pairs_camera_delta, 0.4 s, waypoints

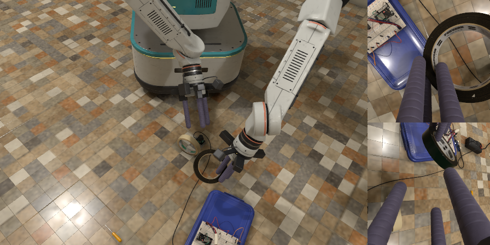R 52 4 902, 15 99 8, 21 4 -98, 60. L 120 164 854, -37 71 59, -63 -67 40, 18. Camera 915, 4 -64 -77

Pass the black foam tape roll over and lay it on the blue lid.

R: position x=+20 y=+10 z=+80 rotation rx=+3.3 ry=-11.5 rz=+10.9 grip=-12 | L: position x=+26 y=+38 z=+9 rotation rx=-15.3 ry=+0.0 rz=-6.6 grip=-4
